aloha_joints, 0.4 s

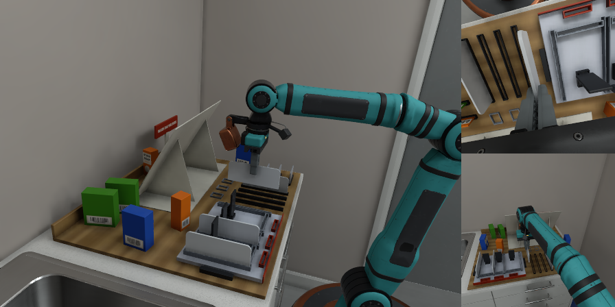R joints 4 -17 106 -1 92 13, 474 -30 148, 0 -1 -100, 29 96 -1, 3. Base. Camera 560 901 554, -1 -93 -36, -100 -1 6
[0.068, -0.301, 1.843, -0.009, 1.600, 0.223, 0.03, 0.000, 0.000, 0.000]

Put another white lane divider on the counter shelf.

[-0.142, -0.219, 1.711, -0.001, 1.650, 0.433, 0.00, 0.000, 0.000, 0.000]
